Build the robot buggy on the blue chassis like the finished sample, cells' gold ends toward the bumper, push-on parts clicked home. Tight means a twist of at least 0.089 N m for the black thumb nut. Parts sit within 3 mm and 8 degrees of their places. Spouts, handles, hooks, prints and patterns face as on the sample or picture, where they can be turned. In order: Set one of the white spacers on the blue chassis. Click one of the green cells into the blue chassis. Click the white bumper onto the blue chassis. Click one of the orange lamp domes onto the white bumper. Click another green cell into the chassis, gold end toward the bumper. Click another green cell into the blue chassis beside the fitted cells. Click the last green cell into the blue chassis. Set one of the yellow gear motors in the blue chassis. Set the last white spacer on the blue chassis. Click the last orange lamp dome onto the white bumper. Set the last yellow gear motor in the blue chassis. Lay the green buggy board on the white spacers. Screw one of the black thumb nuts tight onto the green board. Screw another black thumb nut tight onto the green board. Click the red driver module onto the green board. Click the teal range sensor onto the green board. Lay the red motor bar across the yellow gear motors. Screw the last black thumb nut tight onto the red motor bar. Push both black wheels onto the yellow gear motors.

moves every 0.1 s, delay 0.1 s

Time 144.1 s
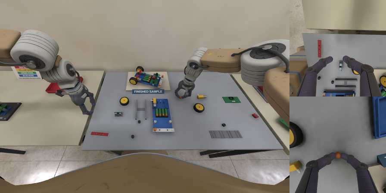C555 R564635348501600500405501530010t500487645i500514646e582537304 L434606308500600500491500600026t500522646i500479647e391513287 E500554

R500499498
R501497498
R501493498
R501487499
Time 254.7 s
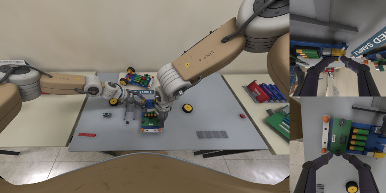C555 R521622300500600501484499599024t500479646i500520647e556510299 L498627335569569522470499595013t500515647i500485647e408549297 E500554

hold
hold
R501502499499503500500
R501505499499505501500 Lt500502501
R501506499500506501500
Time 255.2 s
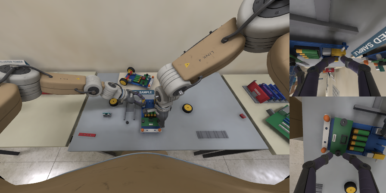C555 R521623300500600500486500599024t500479646i500520647e556510300 L498627335569569522470500595013t500515646i500485647e408549297 E500554

R501506499500507500500t500506500i500495500
R501503499500505500500
R501500499500503500500t500506500i500495500 Lt500502501
R500499499500503500500t500506500i500495500
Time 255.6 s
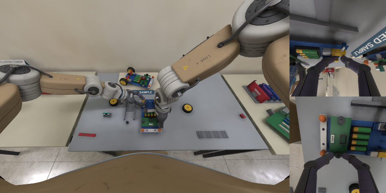C555 R521625300500600499495501600017t500484646i500517647e557513301 L498627335569569522470500595013t500515646i500485647e408549297 E500554

R500500499500503500500t500506498i500492497
R501500499500503500500t500516493i500476489
R501500499501507500500t500525486i500463478
R500500499501526500500t500529482i500459472
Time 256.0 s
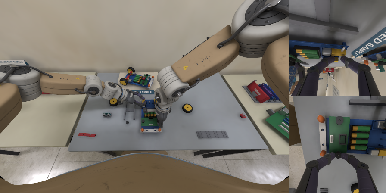C555 R521626300500600499501501600011t500487646i500514646e557514301 L498627335569569522470500595013t500515646i500485647e408549297 E500554

R500499499500546500500t500530482i500458472
R500499500500554500500t500530481i500457470
R500499500500557500500t500530482
R500499500500556500500
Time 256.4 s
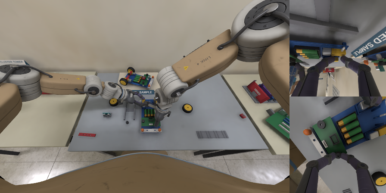C555 R521626300500600500555500583009t500488645i500514646e560517302 L498627335569569522470500595013t500515646i500485647e408549297 E500554

R500499500500557500500
R500499500500556500500
R501499500500557500500
R501498500500557500500e504508501
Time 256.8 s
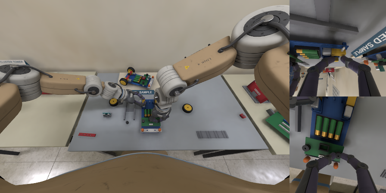C555 R521626301500600500600500502009t500488645i500514646e564524304 L498627335569569522470499595013t500516646i500485647e408549297 E500554

R501498500500557500500
R500499499500558500500
R501499499500558500500
R501498499500557500500
